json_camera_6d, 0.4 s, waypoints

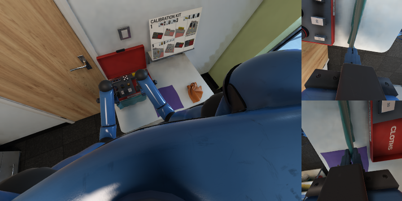R -56 -54 813, 0 41 91, -36 -85 38, 10. L -249 14 784, 0 41 91, 36 85 -38, 2. Base. Head -22 66. Camera 864, 0 -41 -91
{"right": {"position": [-0.056, -0.054, 0.813], "rotation": [-0.933, 0.329, -0.147, -0.361, -0.850, 0.385], "gripper": 0.010}, "left": {"position": [-0.249, 0.014, 0.784], "rotation": [0.933, -0.327, 0.150, 0.359, 0.851, -0.384], "gripper": 0.002}, "base": [0.000, 0.000, 0.000], "head": [-0.384, 1.152]}

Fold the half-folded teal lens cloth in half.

{"right": {"position": [-0.054, -0.048, 0.815], "rotation": [-0.933, 0.330, -0.146, -0.361, -0.850, 0.385], "gripper": 0.008}, "left": {"position": [-0.247, 0.020, 0.786], "rotation": [0.933, -0.326, 0.150, 0.359, 0.851, -0.384], "gripper": 0.003}, "base": [0.000, 0.000, 0.000], "head": [-0.384, 1.151]}
